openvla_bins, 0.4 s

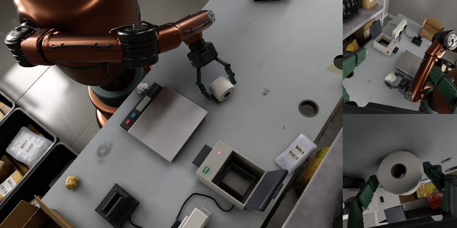R 192 -100 1193, 50 81 31, 83 -55 8, 104. L 219 -404 744, -23 93 28, -94 -29 20, 138. Camera 1877, -13 -39 -91

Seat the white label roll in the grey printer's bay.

120 114 102 205 158 165 194 128 128 128 128 128 128 255
